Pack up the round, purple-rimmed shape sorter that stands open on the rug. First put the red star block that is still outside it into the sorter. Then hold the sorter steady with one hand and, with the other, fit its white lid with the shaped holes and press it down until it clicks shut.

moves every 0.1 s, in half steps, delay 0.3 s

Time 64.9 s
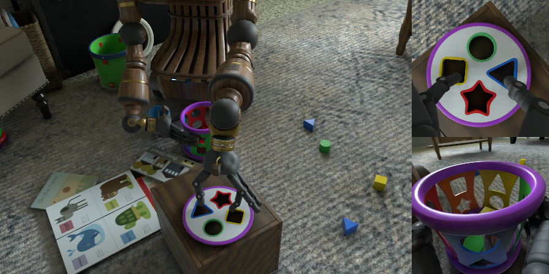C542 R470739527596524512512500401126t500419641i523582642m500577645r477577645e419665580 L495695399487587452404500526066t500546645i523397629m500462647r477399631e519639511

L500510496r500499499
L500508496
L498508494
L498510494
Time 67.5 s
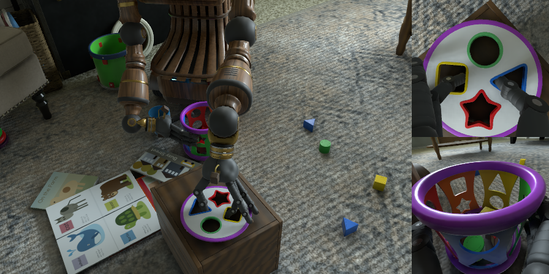C542 R470739527596524512512500401126t500419641i523582642m500577645r477577645e419665580 L494698396487587452404500526042t500532645i523411640m500472646r477404635e517635508

L509492564500526500500i500505503
L510502577502532502500
L513502593502532502500i500502501
L511502601500532500500
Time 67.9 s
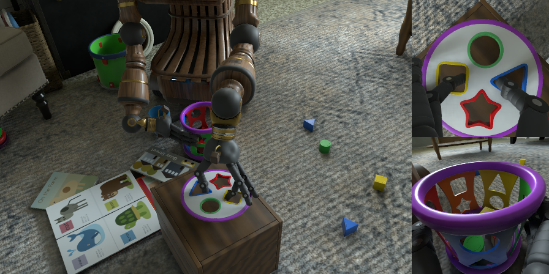C542 R470739527596524512512500401126t500419641i523582642m500577645r477577645e419665580 L495691406484586452406501534041t500532645i523412641m500473646r477405635e521645516

L514504603500532500500i500501500
L514504603502532500500
L511504601502532500500
L511504601502532502500i500503501
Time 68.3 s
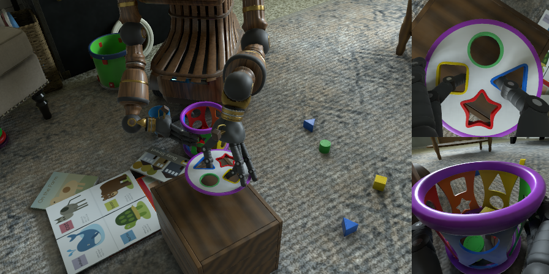C542 R470739527596524512512500401126t500419641i523582642m500577645r477577645e419665580 L497690427473586458416501555041t500532645i523416643m500473646r477405636e531657531

L511504601502532502500i500504502
L513502601500532500500
L514502603500532500500i500503501
L512504603502532502500
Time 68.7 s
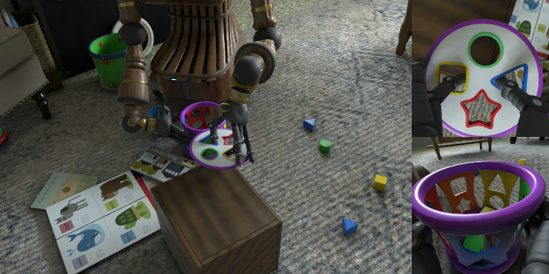C542 R470739527596524512512500401126t500419641i523582642m500577645r477577645e419665580 L500691450464587465431500573041t500532645i523418643m500473646r477405636e543663547

L511504599502532502500
L509504590502532500500
L506506578502534500500
L500512576502534502500
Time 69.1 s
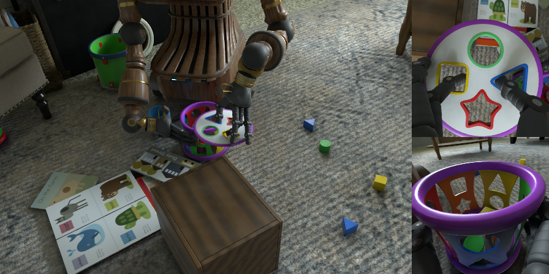C542 R470739527596524512512500401126t500419641i523582642m500577645r477577645e419665580 L502690472457587475450501587041t500532645i523422645m500473646r477405636e556664562

L494518581500530502500
L484526583500526500500
L472534584502524500500
L464542581502524500500
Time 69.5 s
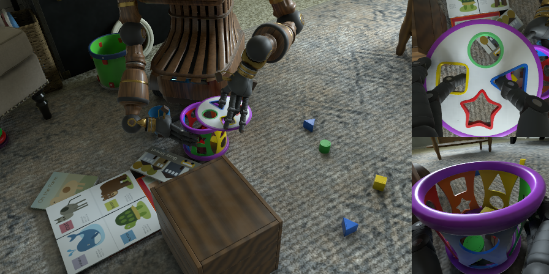C542 R470739527596524512512500401126t500419641i523582642m500577645r477577645e419665580 L502692491452587486473500596041t500532645i523422645m500473646r477405636e566661573

L459548575500526500500
L457550571500526500500
L457548569502528500500
L459544565502526500500
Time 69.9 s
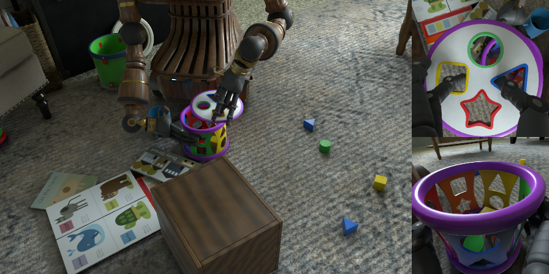C542 R470739527596524512512500401126t500419641i523582642m500577645r477577645e419665580 L495700509450587496492500600041t500532645i523422645m500473646r477405636e560664587

L462540557500524500500
L471532542500518500500
L482522529500512500500
L491512517
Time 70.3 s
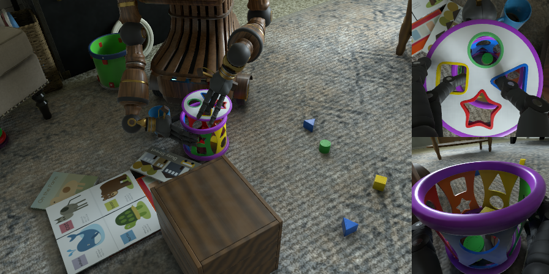C542 R470739527596524512512500401126t500419641i523582642m500577645r477577645e419665580 L486709524450586506512500599041t500532645i523422645m500473646r477405636e542666601

hold
hold
hold
hold
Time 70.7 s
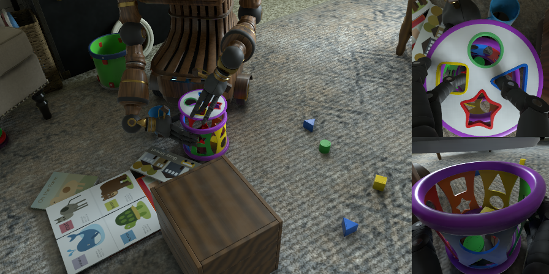C542 R470739527596524512512500401126t500419641i523582642m500577645r477577645e419665580 L482713529451586509519500598041t500532645i523422645m500473646r477405636e533665607

L500518496498500496500
L498532494495500492500
L498534494495500492500
L498532496
L498528498
L500522500500500498500
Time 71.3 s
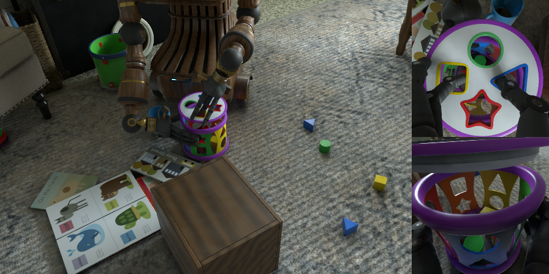C542 R470739527596524512512500401126t500419641i523582642m500577645r477577645e419665580 L482716529452588508519501598041t500532645i523422645m500473646r477405636e530665607

L500518500
L500516500
L502512500
hold
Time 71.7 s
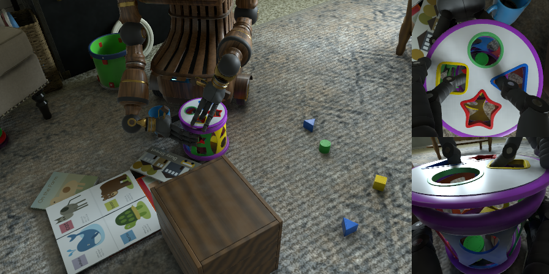C542 R470739527596524512512500401126t500419641i523582642m500577645r477577645e419665580 L482722528455589507520502598041t500532645i523422645m500473646r477405636e529665607

L500504502
hold
Lt500489498m500515496r500505503
Lt500493498i500494497m500510497r500502501
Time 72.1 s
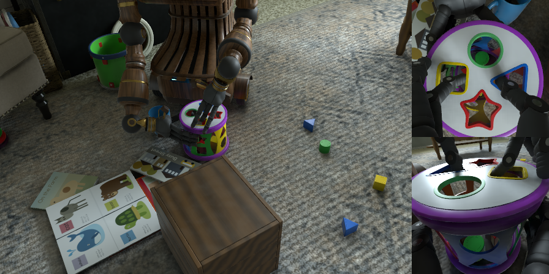C542 R470739527596524512512500401126t500419641i523582642m500577645r477577645e419665580 L482724528455589507520502598041t500532645i523422645m500473646r477405636e529665606

Lt500500499i500484491m500500499r500499499
Lt500505500i500480488m500493500r500496497
Lt500505500i500483489m500492500r500495496
Lt500506501i500488491m500492501r500494494
